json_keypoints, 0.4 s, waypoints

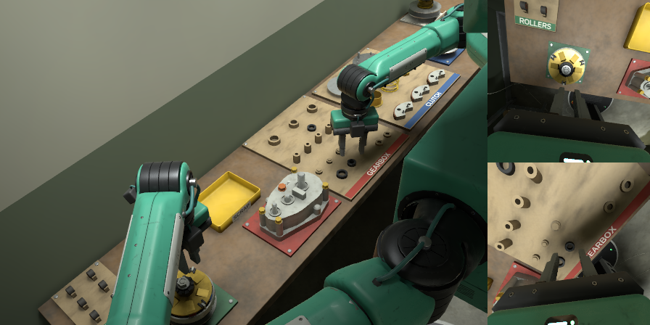R 427 -204 55, 0 1 -100, -72 -70 0, 40. L 438 358 175, 0 0 -100, -1 -100 0, 19. Base. Camera -32 628 880, 54 -51 -67, -75 -66 -10
{"right": {"points": [427.0, -205.2, 174.6, 448.0, -183.1, 54.7, 405.0, -225.0, 54.5]}, "left": {"points": [437.6, 358.6, 295.2, 438.0, 339.0, 175.2, 438.2, 377.7, 175.1]}, "base": [0.0, 0.0, 0.000]}

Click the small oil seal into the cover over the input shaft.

{"right": {"points": [426.3, -208.9, 158.1, 445.6, -185.4, 38.1, 405.6, -230.2, 38.0]}, "left": {"points": [437.8, 358.8, 295.1, 438.2, 339.3, 175.2, 438.4, 377.9, 175.1]}, "base": [0.1, 0.1, 0.000]}
